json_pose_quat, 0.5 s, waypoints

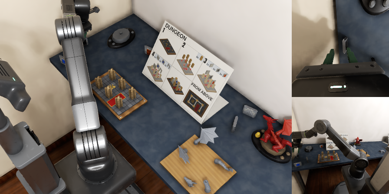R 438 651 96, -1 31 -95, 3 -95 -31, 40. Base. Camera -191 -606 1271, 40 47 -79, 75 -66 -1
{"arm": {"position": [0.438, 0.651, 0.096], "rotation": [0.156, -0.988, -0.016, 0.005], "gripper": 0.040}, "base": [0.000, 0.000, 0.000]}

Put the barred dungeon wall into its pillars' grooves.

{"arm": {"position": [0.438, 0.650, 0.037], "rotation": [0.160, -0.987, -0.017, 0.001], "gripper": 0.023}}
